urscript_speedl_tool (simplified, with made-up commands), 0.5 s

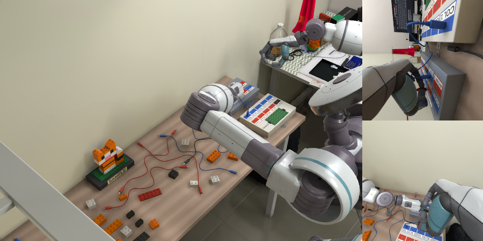R 386 1287 1744, -38 82 -43, -75 0 66, 6, tips 24 39 133, 27 78 136, 9 54 93. L 201 1497 1813, -39 59 71, -84 8 -53, 0, tips 24 -44 133, 29 -68 136, 9 -56 79. Camera 1560, -1 68 73, 100 1 0

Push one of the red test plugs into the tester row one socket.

right: speedl(in_tool([0.000, 0.000, 0.000, 0.00, 0.00, 0.00]), a=5)
right: rq_move(241)
right: set_thumb([0.000, 0.000, 0.000])
right: set_index([0.000, 0.000, 0.000])
right: set_middle([0.000, 0.000, 0.000])
left: speedl(in_tool([0.010, 0.003, 0.008, 0.00, 0.00, 0.00]), a=5)
left: rq_move(255)
left: set_thumb([0.001, -0.008, -0.004])
left: set_index([0.001, 0.007, -0.004])
left: set_middle([0.000, 0.000, -0.002])
